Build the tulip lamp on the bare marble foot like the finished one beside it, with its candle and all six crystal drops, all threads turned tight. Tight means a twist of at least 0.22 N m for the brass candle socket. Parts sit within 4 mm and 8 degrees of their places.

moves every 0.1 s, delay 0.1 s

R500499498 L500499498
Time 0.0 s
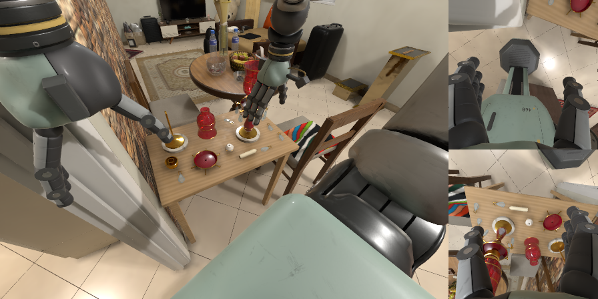C548 R533576360499600500422499437126t500425645i523574647m500574647r477574647e589495310 L460549288500600501578500562126t500576645i523426647m500426647r477426647e418478222

R500498498 L500498498
R500494499e499495501 L500495499e500495501
R500489499e499490501 L500490499e500490501
R500484499e499485501 L499485498e499485501
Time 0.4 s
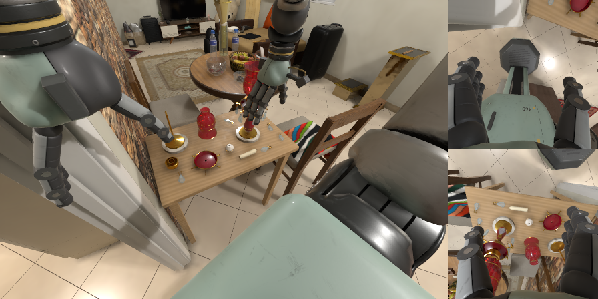C548 R533576360499600499422499437126t500425645i523574647m500574647r477574647e589495310 L460548288500600500578500562126t500576645i523426647m500426647r477426647e418478222

R500481498e499482501 L499481498e500482501
R500476498e499478500 L500477498e501479501
R500474498e498477499 L500474498e503478500
R500474499e498478500 L500475498e503478499
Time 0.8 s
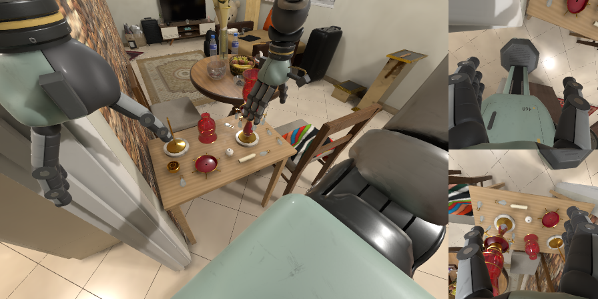C548 R533575360499600500422499437126t500425645i523574647m500574647r477574647e589496310 L460548288500600500578500562126t500576645i523426647m500426647r477426647e418479222

R499478499e499479501 L500478498e502479500
R499479499e499479501 L500479499e501479501
R500479498e499480501 L500480499e500480502
R500478498e499479501 L500479498e500480501
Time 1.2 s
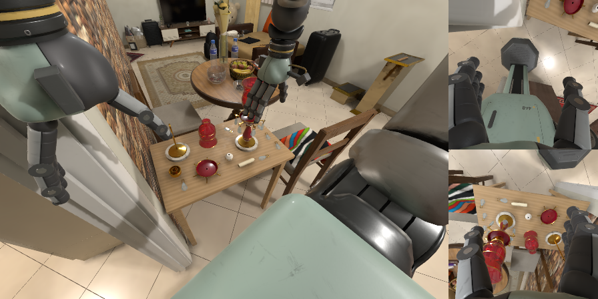C548 R533574360499600500422499437126t500425645i523574647m500574647r477574647e589495310 L459547288500600500578500562126t500576645i523426647m500426647r477426647e419478221

R500479498e500480501 L500480498e500480501
R500478498e499480501 L500479498e501480501
R500479498e499480501 L500479498e500480501
R500480499e499480502 L500480498e500480501
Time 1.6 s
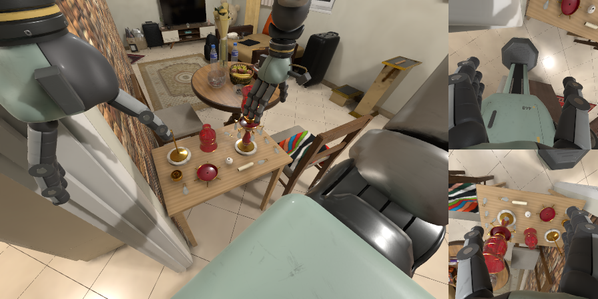C548 R533574360499600500422499437126t500425645i523574647m500574647r477574647e589495310 L460547288500600500578500562126t500576645i523426647m500426647r477426647e419478221

R500479499e499480501 L500479498e500480501
R500479498e499480501 L500480498e500480501
R500478498e499479501 L500479498e500479501
R500479498e499479501 L499479498e500480501
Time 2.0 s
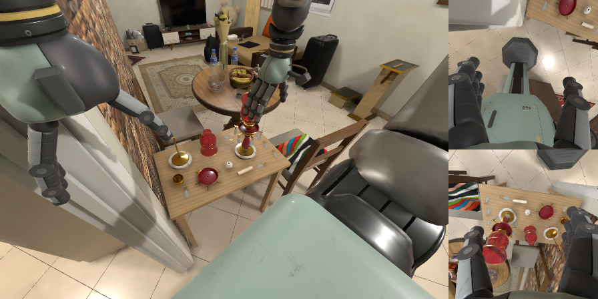C548 R533574360499600500422499437126t500425645i523574647m500574647r477574647e589495310 L460547288500600500578500562126t500576645i523426647m500426647r477426647e419478221

R499478498e499479501 L500478498e501480501
R499479498e499480501 L500479498e501480501
R500480498e499480502 L500480498e500480502
R500478498e499479501 L500479499e501479501
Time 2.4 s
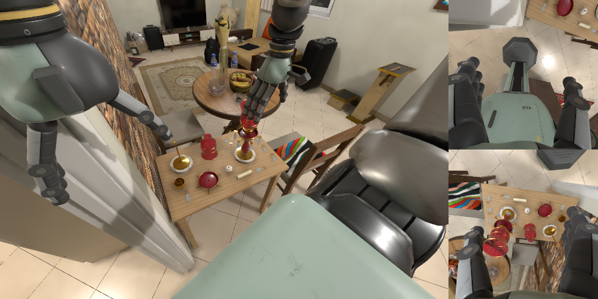C548 R533574360499600500422499437126t500425645i523574647m500574647r477574647e589495310 L460547288500600500578500562126t500576645i523426647m500426647r477426647e419478221

R500478499e499479501 L500479499e500479501
R500478499e499479501 L500478498e500480501
R500479498e499480501 L499479497e500480501
R500480498e500481502 L499481498e499480501
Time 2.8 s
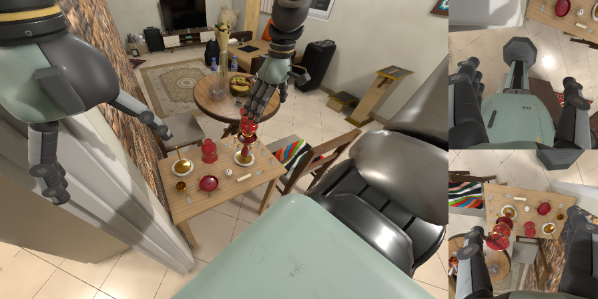C548 R533574360499600500422499437126t500425645i523574647m500574647r477574647e589495310 L460547288500600501578500562126t500576645i523426647m500426647r477426647e419478221

R500484498e501482504 L500485498e497481503
R500490498e500487503 L500490498e497487504
R500494498
hold
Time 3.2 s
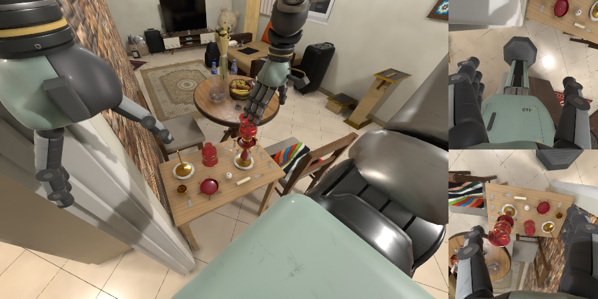C548 R533576360499600500422499437126t500425645i523574647m500574647r477574647e589495310 L460549288500600500578500562126t500576645i523426647m500426647r477426647e418478222

L500498498
hold
hold
hold
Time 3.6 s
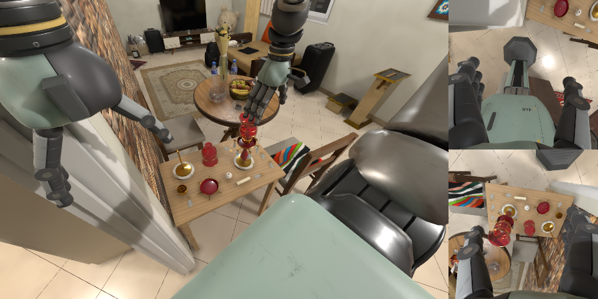C548 R533576360499600500422499437126t500425645i523574647m500574647r477574647e589495310 L460549288500600500578500562126t500576645i523426647m500426647r477426647e418478222

R499499499 B500497502
B501491506
B502484512
B502476518
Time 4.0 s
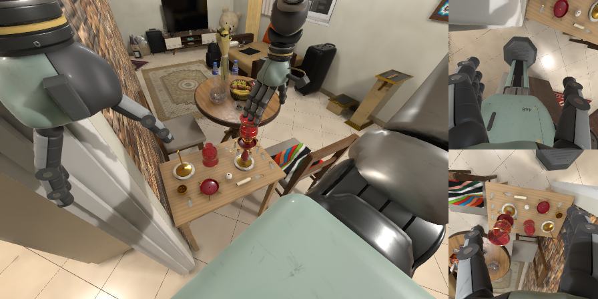C548 R533576360500600500422500437126t500425645i523574647m500574647r477574647e590495310 L460549289500600501578499562126t500576645i523426647m500426647r477426647e418478223

B503468523
B504461528
B505456531
B505450536
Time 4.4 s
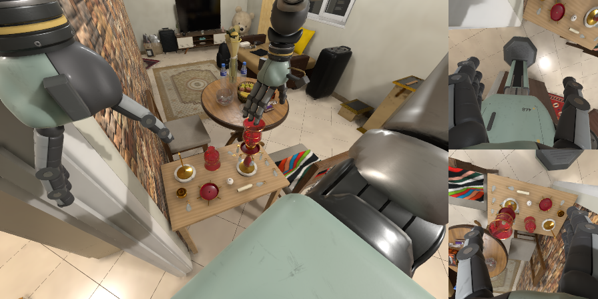C548 R533576360499600500422499437126t500425645i523574647m500574647r477574647e588495308 L460549289500600501578500562126t500576645i523426647m500426647r477426647e416478222

B506445540
B507443542
B507441542
B507439544
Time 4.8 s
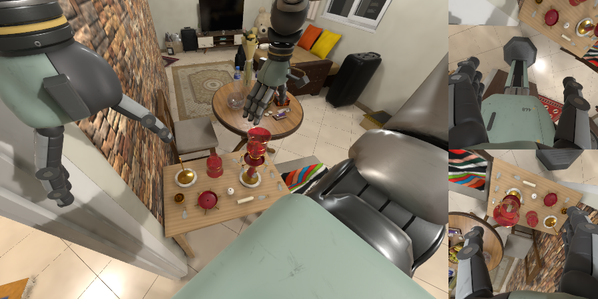C548 R533576360499600500422499437126t500425645i523574647m500574647r477574647e588495307 L460549289500600501578500562126t500576645i523426647m500426647r477426647e415478222

B507439544
B507440544
R499498497 B507441543
B507443542
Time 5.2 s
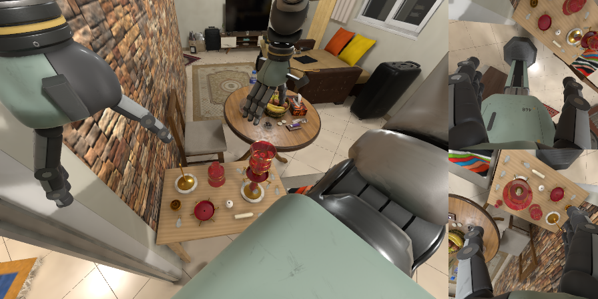C548 R532576360499600499422499437126t500425645i523574647m500574647r477574647e587494307 L459549288500600500578500562126t500576645i523426647m500426647r477426647e415478221

B506448538
B505452535
B504458531
B503464526
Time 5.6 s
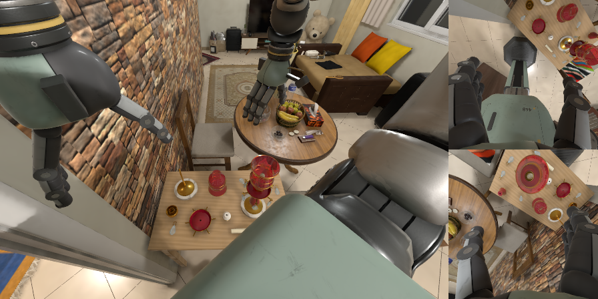C548 R532576360499600499422499437126t500425645i523574647m500574647r477574647e588494307 L459549288500600500578500562126t500576645i523426647m500426647r477426647e415478221

B503471521
B502478516
B501486510
B501493505
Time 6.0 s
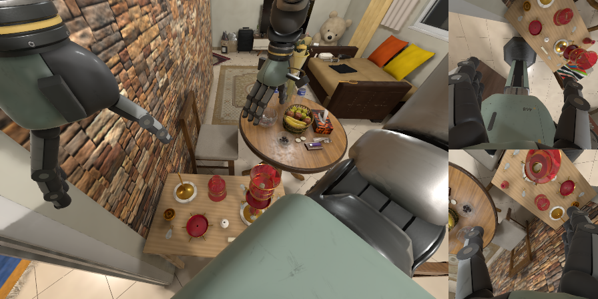C548 R532576359499600499422499437126t500425645i523574647m500574647r477574647e588494309 L459549288500600500578500562126t500576645i523426647m500426647r477426647e416478220

hold
hold
hold
hold
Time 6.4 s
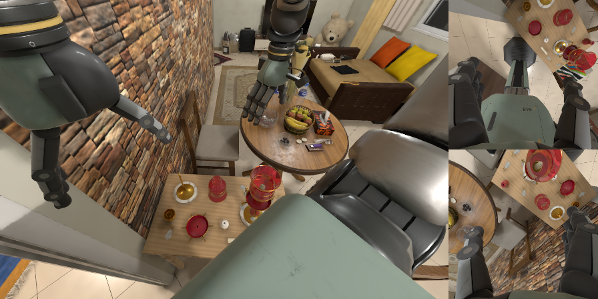C548 R533576360499600500422499437126t500425645i523574647m500574647r477574647e589494310 L459549288500600501578500562126t500576645i523426647m500426647r477426647e418478222

hold
hold
hold
hold
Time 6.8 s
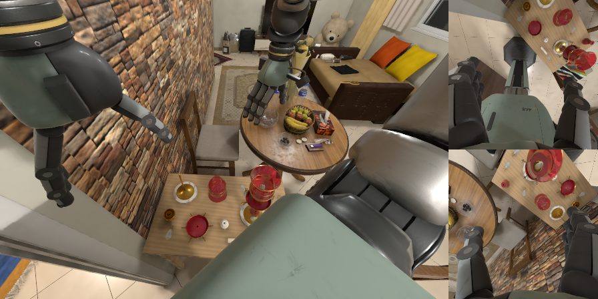C548 R533576360499600499422499437126t500425645i523574647m500574647r477574647e589495310 L460549288500600500578500562126t500576645i523426647m500426647r477426647e418478222

hold
hold
Ri500504499r500504499
Ri500512494r500512494
Ri500518490r500518490
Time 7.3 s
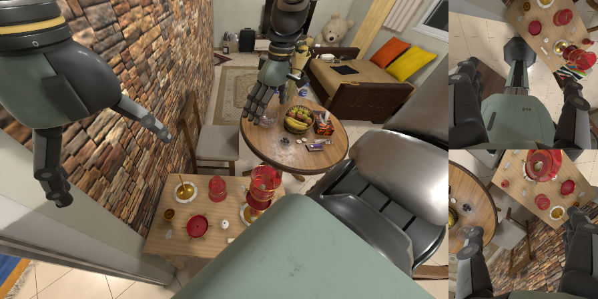C548 R533576360499600500422499437126t500425645i523575646m500574647r477575646e589495310 L460549288500600500578500562126t500576645i523426647m500426647r477426647e418478222

Ri500517490r500517490
Ri500513491r500513491
Ri500511492r500511492
Ri500508493r500508493
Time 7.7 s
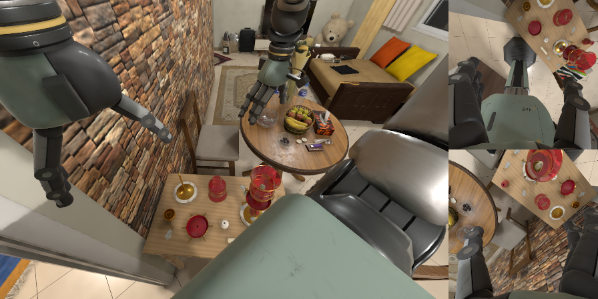C548 R533576360499600500422499437126t500424645i523594636m500574647r477594636e589495310 L460549288500600500578500562126t500576645i523426647m500426647r477426647e418478222

Ri500506495r500506495
hold
R501499499
R502500500500501501500
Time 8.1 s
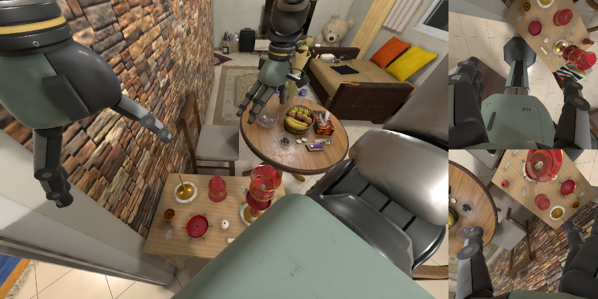C548 R533576360499600500422499437126t500424645i523602629m500574647r477602629e589495310 L460549288500600500578500562126t500576645i523426647m500426647r477426647e418478222

R505501501500503502500
R508502503499504503500
R511503505499505503500
R514505506498507504500
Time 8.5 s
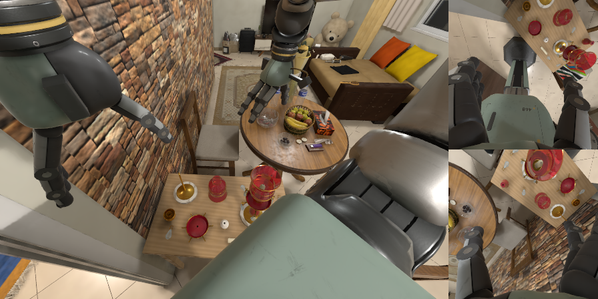C548 R535577361497600499420497440126t500424645i523603629m500574647r477603629e592497310 L460549288500600500578500562126t500576645i523426647m500426647r477426647e418478222

R516507507498508505500e513512499
R518510507497509506500e514514499
R520513507496510506500
R521517508496510507500
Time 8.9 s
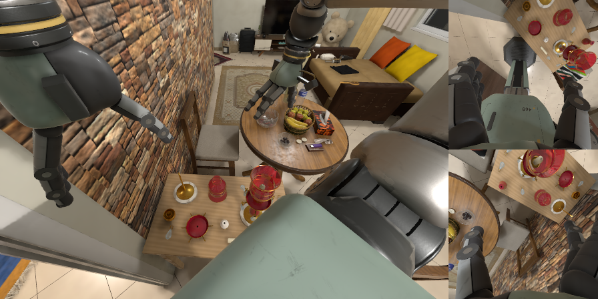C548 R542580365489599496414488450126t500424645i523603629m500574647r477603629e598502310 L460549288500600500578500562126t500576645i523426647m500426647r477426647e418478222

R522521508496511507500
R522526507495511507500
R521530505493511507500e516531506
R519535503492511507500e515535508
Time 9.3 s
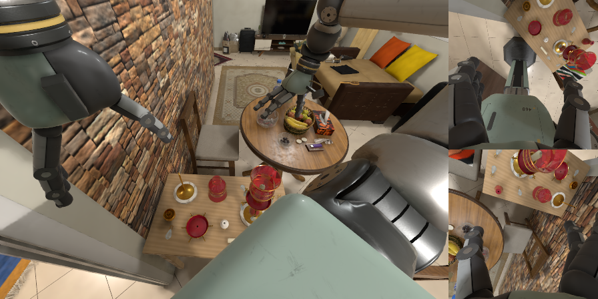C548 R551589369476597492409475466126t500424645i523603629m500574647r477603629e605512310 L460548288500600500578500562126t500576645i523426647m500426647r477426647e418478222

R516540502492510507500e513537508
R512543500492509506500e510537509
R508546497491508506500e506538512
R504548495490507505500e502537514
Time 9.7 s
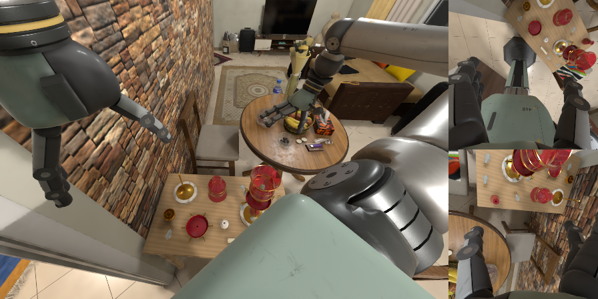C548 R558606371464592484409462484126t500424645i523603629m500574647r477603629e611528313 L459548288500600500578500562126t500576645i523426647m500426647r477426647e417478222

R500549494490505503500e498539517
R496550492490504502500e494537518
R492549491490503501500e491534519
R491547490490501499500e486533521
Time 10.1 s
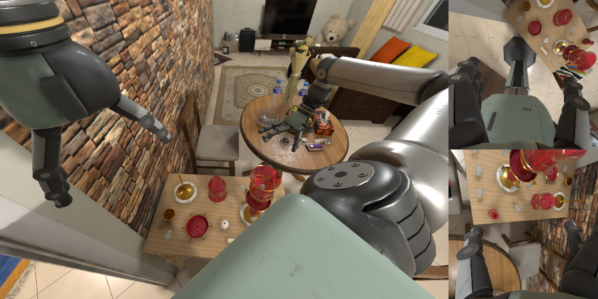C548 R558628369456586474411454498126t500424645i523603629m500574647r477603629e611544320 L459549288500600500578500562126t500576645i523426647m500426647r477426647e417478221

R489544490491499498500
R489541490492498497500e482527521
R489537491494497496500e479523520
R490532494495496494500e476516522
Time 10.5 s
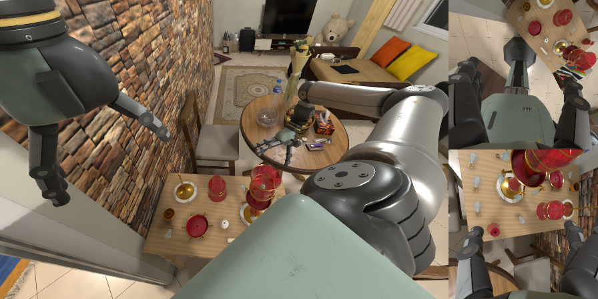C548 R554648365458582461410456504126t500424645i523603629m500574647r477603629e604557328 L459548288500600500578500562126t500576645i523426647m500426647r477426647e418477221

R493529496496496493500e475513521
R496525499497495491500e471509525
R499519502498494491500e471506521
R501515505499494491500e471503518
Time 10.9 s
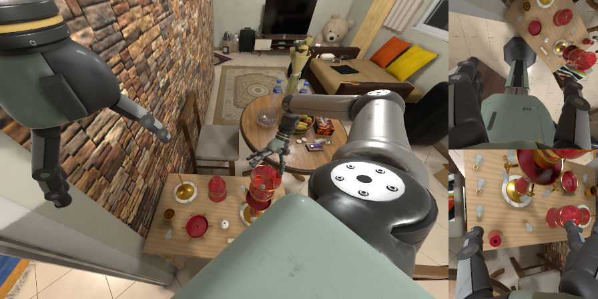C548 R551662364468583453406465502126t500424645i523603629m500574647r477603629e594563337 L459548288500600500578500562126t500576645i523426647m500426647r477426647e417478221

R503510508500494491500e471500518
R505505511502495491500e475497516
R507502512503495490500e477496513
R508499513503495491500e477495513
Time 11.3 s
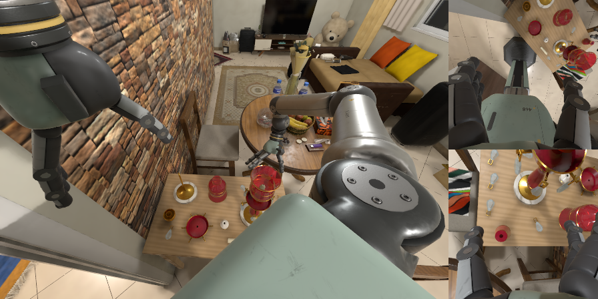C548 R553667367484586451403478494126t500424645i523603629m500574647r477603629e583563344 L460549288500600500578500562126t500576645i523426647m500426647r477426647e418478221

R507496514503496492500e478494512
R507494515503497492500e479494509
R507493514503497493500e482495507
R507493513503497494500e485496506
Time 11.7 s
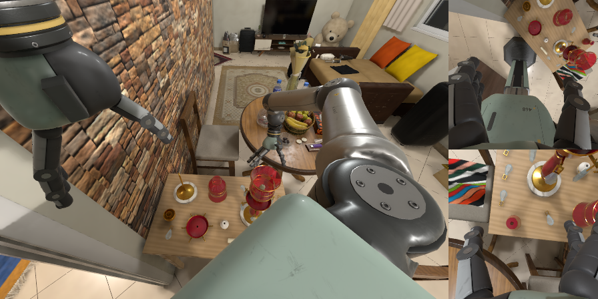C548 R556667374498589454401491487126t500424645i523603629m500574647r477603629e575560349 L460549288500600500578500562126t500576645i523426647m500426647r477426647e418478221

R506493510503498495500e488495505 Le502500502
R505493507503498496500e491494504
R503495504
R501498501
